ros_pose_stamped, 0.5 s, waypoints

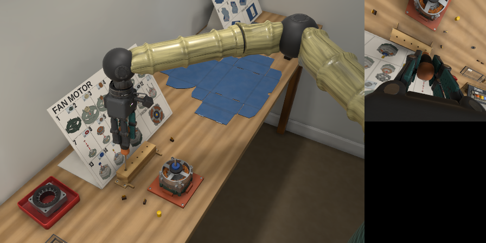R 792 -244 178, -2 11 -99, -17 98 11, 27. Camera 277 323 921, 36 -64 -68, -87 -50 0
pose: {position: {x: 0.7920, y: -0.2444, z: 0.1780}, orientation: {x: 0.083, y: -0.995, z: -0.057, w: 0.003}}
gripper: {position: 0.0271}

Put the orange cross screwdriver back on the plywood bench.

pose: {position: {x: 0.7926, y: -0.2443, z: 0.1770}, orientation: {x: 0.083, y: -0.995, z: -0.057, w: 0.003}}
gripper: {position: 0.0734}
